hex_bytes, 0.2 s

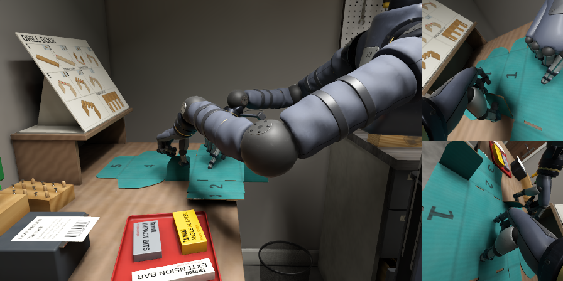R 21 344 976, -18 98 9, -46 -1 -89, 61, tips 13 -6 125, 13 95 127, 6 45 63, -10 42 56, -22 41 51. L -108 312 878, -9 99 12, 61 15 -78, 30, tips 15 -16 107, 16 -78 108, 6 -44 74, -10 -40 66, -21 -39 59. Base. Camera 339, 0 27 96, 100 0 0

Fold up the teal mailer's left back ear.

8008008008008008008518008008008008008008008008008008008008008008008AA75E8E77E5815807B358027F47F9800800800800800800800800800800800800800800800
